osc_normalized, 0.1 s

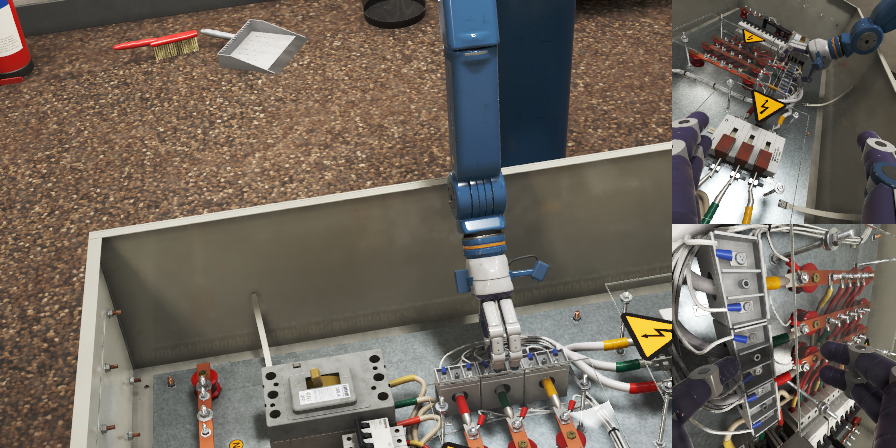R 626 -247 615, 62 -1 -79, 79 -2 62, 67, tips 0 -46 139, 12 38 139, -12 38 139. L 607 119 781, 3 -85 -52, -93 -22 31, 126, tips 0 75 145, 12 -74 147, -12 -74 147. Camera 1589 -508 1668, -78 5 -62, 13 99 -9

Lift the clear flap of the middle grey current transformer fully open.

[0.002, 0.000, 0.011, 0.000, 0.000, 0.000, 0.17, 0.000, 0.000, 0.000, 0.000, 0.000, 0.000, 0.000, 0.000, 0.000, 0.000, 0.000, 0.000, 0.000, 0.000, 0.000, -1.00, 0.000, 0.000, 0.000, 0.000, 0.000, 0.000, 0.000, 0.000, 0.000]
